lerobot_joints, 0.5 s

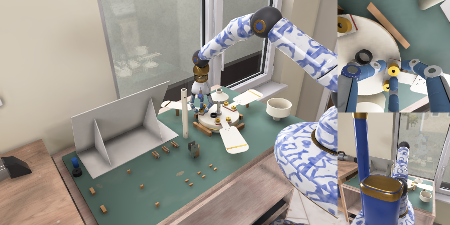R joints -13 52 -5 78 5 51 -8, 612 101 105, 0 0 -100, 96 26 0, 32, tips 0 -24 146, 20 12 147, -21 12 147. Torso joints 570. Base. Camera -175 802 733, 72 -47 -52, -58 -81 -8
{"j1.pos": -13.2, "j2.pos": 51.5, "j3.pos": -4.7, "j4.pos": 77.7, "j5.pos": 4.7, "j6.pos": 50.8, "j7.pos": -8.0, "grip.pos": 23, "thumb_x.pos": 0.0, "thumb_y.pos": -24.4, "thumb_z.pos": 146.1, "index_x.pos": 20.3, "index_y.pos": 11.9, "index_z.pos": 146.6, "middle_x.pos": -21.0, "middle_y.pos": 11.8, "middle_z.pos": 146.6, "t1.pos": 570.2, "forward.pos": 0.0, "left.pos": 0.0, "turn_left.pos": 0.0}

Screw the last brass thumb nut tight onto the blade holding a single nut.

{"j1.pos": -13.2, "j2.pos": 51.5, "j3.pos": -4.6, "j4.pos": 77.7, "j5.pos": 4.7, "j6.pos": 50.8, "j7.pos": -8.0, "grip.pos": 8, "thumb_x.pos": 0.0, "thumb_y.pos": -12.8, "thumb_z.pos": 144.9, "index_x.pos": 11.2, "index_y.pos": 7.0, "index_z.pos": 143.8, "middle_x.pos": -9.5, "middle_y.pos": 5.9, "middle_z.pos": 143.9, "t1.pos": 570.2, "forward.pos": 0.0, "left.pos": 0.1, "turn_left.pos": 0.0}
